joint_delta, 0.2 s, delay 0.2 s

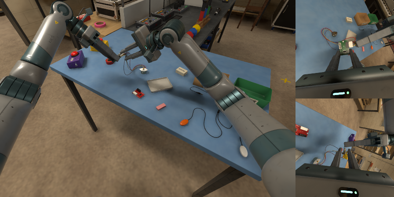R joints 60 19 -42 103 -124 73 -89, 726 36 194, 51 67 -55, 24 50 83, 24. L joints 72 20 -39 62 -91 99 -10, 750 91 162, -6 -66 -75, -71 -50 50, 39. Torso joints 686. Camera 136 -8 530, 67 -7 -74, -10 -99 0

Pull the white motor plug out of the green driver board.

R501485491465493481484496 L500500500501500500500490
